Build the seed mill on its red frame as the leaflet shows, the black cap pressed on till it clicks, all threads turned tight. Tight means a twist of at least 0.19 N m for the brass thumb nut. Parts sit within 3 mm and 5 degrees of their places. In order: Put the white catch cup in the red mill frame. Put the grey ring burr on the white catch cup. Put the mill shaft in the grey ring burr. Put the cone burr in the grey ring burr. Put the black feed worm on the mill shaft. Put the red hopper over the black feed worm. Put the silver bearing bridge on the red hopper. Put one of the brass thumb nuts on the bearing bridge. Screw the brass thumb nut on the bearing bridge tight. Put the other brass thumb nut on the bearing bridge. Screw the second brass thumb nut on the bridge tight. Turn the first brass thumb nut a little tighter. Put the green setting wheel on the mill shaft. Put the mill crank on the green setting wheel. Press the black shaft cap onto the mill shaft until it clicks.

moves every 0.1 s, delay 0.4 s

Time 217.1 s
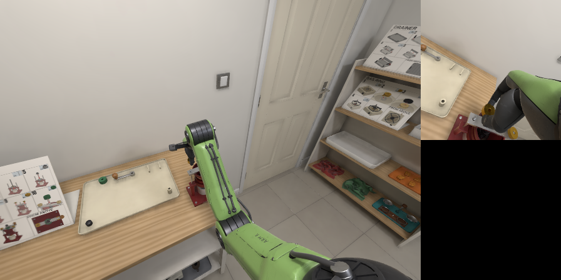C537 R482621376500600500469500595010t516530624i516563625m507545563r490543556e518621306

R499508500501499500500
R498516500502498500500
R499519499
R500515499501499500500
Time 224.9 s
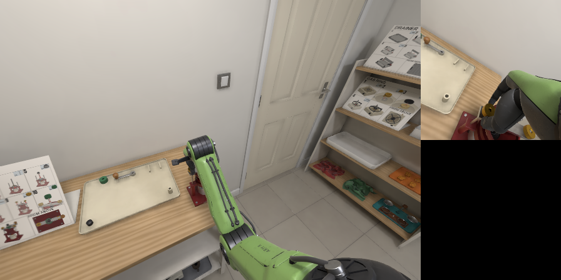C537 R482634375500600502467498594016t515526625i516568625m507545570r490542562e521627300

Rt506510499i495490498
Rt508510499i494490498
Rt508506500i495493499
Rt509505500i496494498
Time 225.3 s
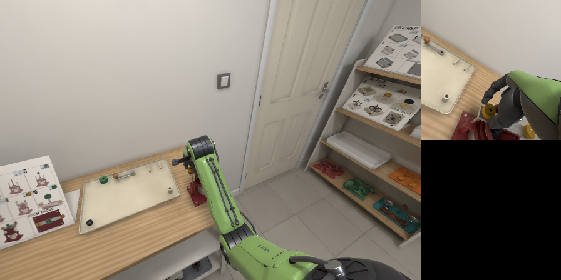C537 R482634375500600502467498594005t500532624i531560625m507545570r490542562e521627300

Rt510505499i495494497
Rt510505498i494494496
Rt511506498i494494497
Rt511507498i494493497
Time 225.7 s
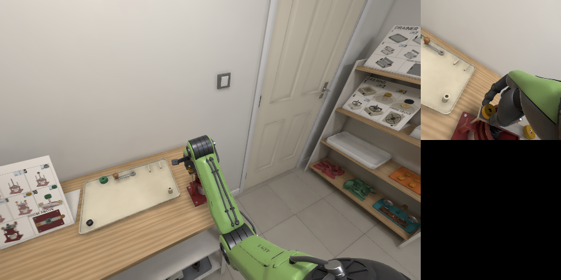C537 R482633376500600502467498594001t502535624i527558626m507545570r490542562e521627300

Rt511509497i494492497
Rt510510497
Rt509510497
Rt504499500i499502500
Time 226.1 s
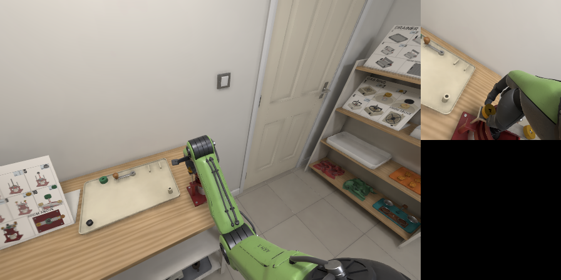C537 R482633375500600502467498594007t507531624i522562625m507545570r490542562e521627300

Rt503496500i499505500
Rt501496500
Rt495498500i505502500
Rt488502500i511498500
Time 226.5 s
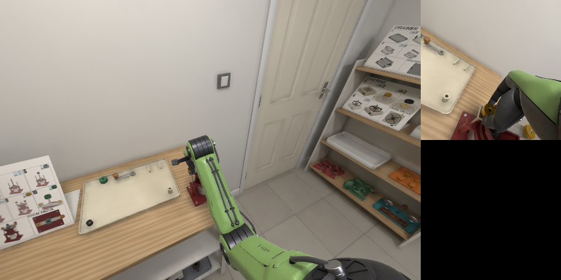C537 R482634375500600502467498594010t514529625i516563625m507545570r490542562e521627300

Rt484506500i514494500
Rt488508500i511492500
Rt496509499i504492499
Rt504510499i497491498
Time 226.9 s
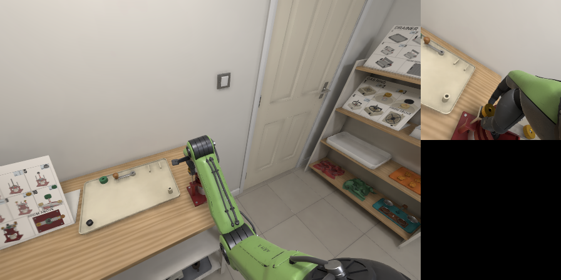C537 R482633375500600502467498594016t513526625i518568625m507545570r490542562e521627300

Rt508510498i494490497
Rt509506500i495493498
hold
Rt509505499i495494498
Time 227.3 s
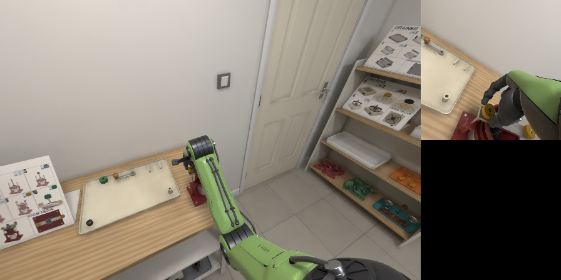C537 R482633375500600502467498594003t500534624i530559625m507545570r490542562e521627300

Rt510505498i494494497
Rt511506498i494494497
Rt512507498i494493497
Rt511508497i494493497
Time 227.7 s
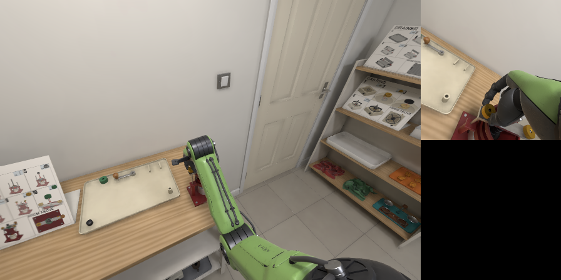C537 R482633376500600502467498594002t503535625i528559625m507545570r490542562e521627300

Rt511509497i494492497
Rt510511497
Rt505500500i498500500
Rt503498500i499503500
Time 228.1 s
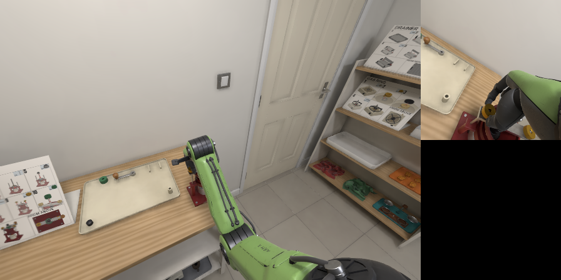C537 R482634375500600502467498594008t508531625i521562625m507545570r490542562e521627300

Rt502497500i499504500
Rt498498500i502503500
Rt491500500i509500500
Rt485504500i514496500
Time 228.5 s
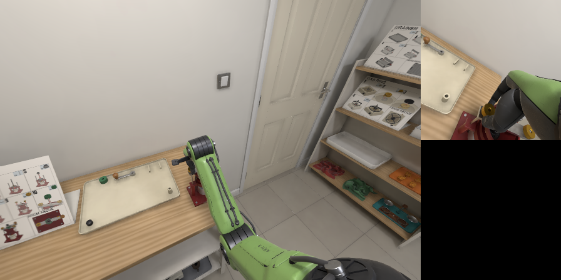C537 R482634375500600502467498594012t514528625i515565625m507545570r490542562e521627300

Rt486507500i514493500
Rt492508499i507492499
Rt501510499i500491498
Rt507511499i494490498
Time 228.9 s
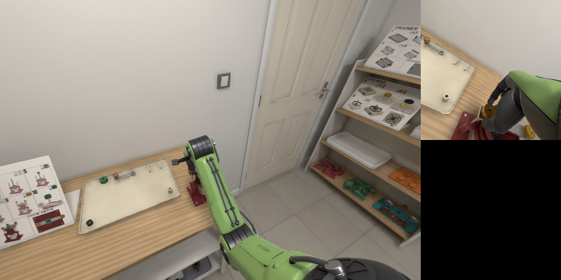C537 R482633375500600502467498594015t510526625i520567625m507545570r490542562e521627300

Rt508510499i494490498
Rt509506499i495493498
Rt509506499i495493497
Rt511505499i495493497
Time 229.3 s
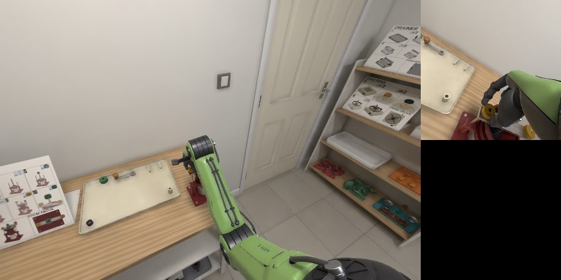C537 R482633375500600502467498594002t500535624i530559624m507545570r490542562e521627300

Rt511506499i494493497
Rt512507498i494493497
Rt511508498i493493497
Rt511509497i494491497
